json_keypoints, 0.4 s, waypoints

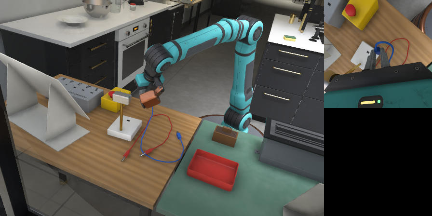R 504 -554 154, -34 -24 -91, -57 82 0, 14. Base. Camera 1496 -433 713, -85 -3 -52, -10 99 11
{"arm": {"points": [545.1, -525.4, 263.6, 514.0, -567.8, 154.5, 494.8, -539.8, 154.3]}, "base": [0.0, 0.0, 0.000]}

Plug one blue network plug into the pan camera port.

{"arm": {"points": [534.9, -521.3, 210.7, 513.0, -593.5, 116.9, 494.8, -585.1, 116.8]}}
